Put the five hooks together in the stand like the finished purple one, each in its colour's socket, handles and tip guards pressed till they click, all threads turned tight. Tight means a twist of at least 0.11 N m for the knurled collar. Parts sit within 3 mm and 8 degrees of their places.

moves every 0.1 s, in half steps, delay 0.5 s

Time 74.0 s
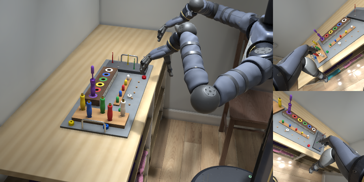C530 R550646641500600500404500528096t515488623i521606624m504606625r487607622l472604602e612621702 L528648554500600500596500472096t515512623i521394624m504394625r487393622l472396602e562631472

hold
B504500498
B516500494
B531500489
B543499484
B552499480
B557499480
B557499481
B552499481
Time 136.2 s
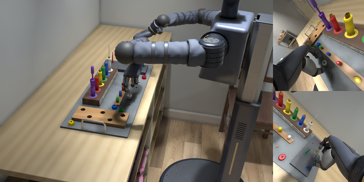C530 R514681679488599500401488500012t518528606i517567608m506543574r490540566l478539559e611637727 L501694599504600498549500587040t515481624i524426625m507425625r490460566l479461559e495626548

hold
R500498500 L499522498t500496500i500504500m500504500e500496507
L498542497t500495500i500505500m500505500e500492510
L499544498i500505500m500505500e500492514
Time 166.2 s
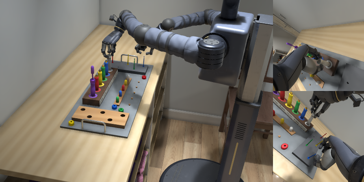C530 R518685682488599500401488500012t518528606i517567608m506543574r490540566l478539559e615638728 L471675654502600497575500566020t515471624i524436626m507435625r490460565l479461559e513624594

L498500497500604497500t500492498r500500497l501499497e457488403
L497500500500606500500t500490497i499506498m500503499
L497500500502606499500t500488497i499507499r500500497l500500498
L497500500502604499500t500487496i499507498m500504499r500500497l500500498
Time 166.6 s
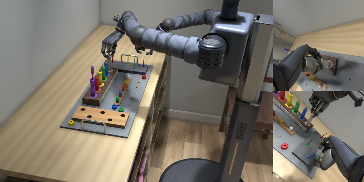C530 R518685682488599500401488500012t518528606i517567608m506543574r490540566l478539559e615639728 L471675654501600496592501540017t516469624i524436625m506437624r490460564l479461558e505622583

L496500501502600499500t500486496i499508498l500500498e487502441
L496500501502592499500i499509497m500505498r500499498l500499498
L497500502503584500500t499486496i499509498r499499498
L497500502503580500500
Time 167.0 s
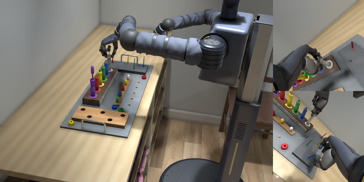C530 R518685681487599500401487500012t518528606i517567608m506543574r490540566l478539559e615638728 L471676653499600496593500463017t516469624i523436625m506438624r491460561l479460555e497621562

L497500502502578499500r499499499l500499499
L497500502500578500500
L498500501500580500500
L501502502500586500500r500498499
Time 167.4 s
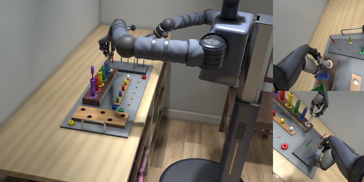C530 R518685681487599500401487500012t518528606i517567608m506543574r490540566l478539559e615638728 L470676653497600497545499411016t516469624i524437625m506438624r491460558l479460552e496624553

L503502500500582500500
L503500500501550502500
L503500500
L502500499500502500500e500494503
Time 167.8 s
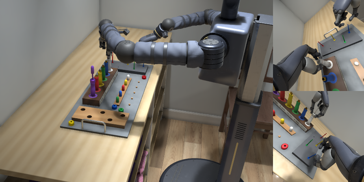C530 R518685681488599500401488500012t518528606i517567608m506543574r490540566l478539559e615638728 L470676653497600500487499401016t515469624i524437626m506438624r490459557l478459551e497630559

Le498490501
Lt501489497i499507498m500504499
hold
Lt501492498i499505498m500503499
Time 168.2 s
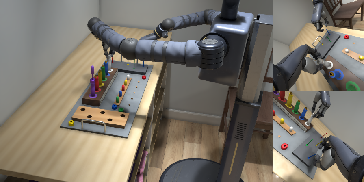C530 R518685682488599500401488500012t518528606i517567608m506543574r490540566l478539559e615638728 L470676654497600502444500417016t515469624i524437626m506438624r490457556l478459551e500631570

L502500499500492500500t500497500i499501500m500501500
L503498498500476500500t500501500i500499500m500499500
L503498498498448501500t500502500i500498500m500498500
L504500499498424501500t501502500i500497500m500497500
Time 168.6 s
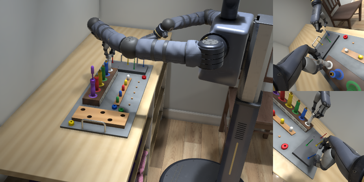C530 R518685681488599500401488500012t518528606i517567608m506543574r490540566l478539559e615638728 L470676654497600502444500417016t514469624i524437626m506437625r490457556l478459551e500629570

L504498499502418499500
L504498502502420499500
L502500503500422500500m500500499
L502500503500422500500e499484496
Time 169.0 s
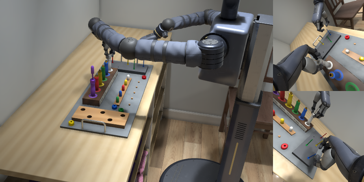C530 R518685682488599500401488500012t518528606i517567608m506543574r490540566l478539559e615638728 L471676654497600501456500410019t514470624i524436626m506436625r490457556l478459551e498630563

L500500503502420499500e501500512
L500500503502414499500
L497500502500404500500
L496498505498396501500i500499500r500501501l500500501
